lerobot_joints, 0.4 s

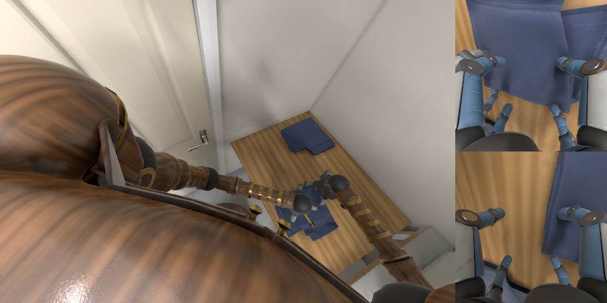R joints 85 51 -124 109 20 -76 -51, 536 -388 45, 27 -22 -94, -8 97 -25, 146, tips 0 -83 179, 84 2 179, 0 83 179, -83 0 179. L joints 1 17 -79 94 3 -81 87, 384 -267 45, 28 -22 -94, -96 -15 -25, 141, tips 0 80 179, 80 0 179, 0 -80 179, -80 0 179. Torso joints 568. Base. Camera 89 26 971, 40 21 -90, 46 -89 0
{"right_j1.pos": 85.0, "right_j2.pos": 50.7, "right_j3.pos": -123.6, "right_j4.pos": 109.0, "right_j5.pos": 20.5, "right_j6.pos": -76.2, "right_j7.pos": -50.5, "right_grip.pos": 75, "right_thumb_x.pos": 0.0, "right_thumb_y.pos": -82.8, "right_thumb_z.pos": 178.9, "right_index_x.pos": 83.7, "right_index_y.pos": 1.6, "right_index_z.pos": 178.5, "right_middle_x.pos": 0.3, "right_middle_y.pos": 83.1, "right_middle_z.pos": 178.6, "right_ring_x.pos": -82.6, "right_ring_y.pos": 0.1, "right_ring_z.pos": 178.8, "left_j1.pos": 0.8, "left_j2.pos": 17.0, "left_j3.pos": -79.1, "left_j4.pos": 93.9, "left_j5.pos": 2.9, "left_j6.pos": -81.4, "left_j7.pos": 87.1, "left_grip.pos": 72, "left_thumb_x.pos": 0.0, "left_thumb_y.pos": 80.5, "left_thumb_z.pos": 179.1, "left_index_x.pos": 80.0, "left_index_y.pos": 0.2, "left_index_z.pos": 178.7, "left_middle_x.pos": 0.1, "left_middle_y.pos": -79.7, "left_middle_z.pos": 178.6, "left_ring_x.pos": -80.4, "left_ring_y.pos": -0.3, "left_ring_z.pos": 179.1, "t1.pos": 567.6, "forward.pos": 0.0, "left.pos": 0.0, "turn_left.pos": 0.0}

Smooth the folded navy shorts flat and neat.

{"right_j1.pos": 85.7, "right_j2.pos": 51.7, "right_j3.pos": -123.3, "right_j4.pos": 111.4, "right_j5.pos": 20.3, "right_j6.pos": -76.7, "right_j7.pos": -50.3, "right_grip.pos": 75, "right_thumb_x.pos": 0.0, "right_thumb_y.pos": -83.1, "right_thumb_z.pos": 178.9, "right_index_x.pos": 79.7, "right_index_y.pos": -0.4, "right_index_z.pos": 179.5, "right_middle_x.pos": 0.3, "right_middle_y.pos": 82.8, "right_middle_z.pos": 178.4, "right_ring_x.pos": -82.3, "right_ring_y.pos": 0.1, "right_ring_z.pos": 178.7, "left_j1.pos": 1.7, "left_j2.pos": 17.3, "left_j3.pos": -80.2, "left_j4.pos": 96.6, "left_j5.pos": 2.6, "left_j6.pos": -83.8, "left_j7.pos": 87.4, "left_grip.pos": 75, "left_thumb_x.pos": 0.0, "left_thumb_y.pos": 85.3, "left_thumb_z.pos": 178.9, "left_index_x.pos": 80.3, "left_index_y.pos": 0.2, "left_index_z.pos": 178.6, "left_middle_x.pos": 0.1, "left_middle_y.pos": -80.0, "left_middle_z.pos": 178.4, "left_ring_x.pos": -86.8, "left_ring_y.pos": -2.3, "left_ring_z.pos": 178.9, "t1.pos": 567.1, "forward.pos": 0.0, "left.pos": 0.0, "turn_left.pos": 0.0}
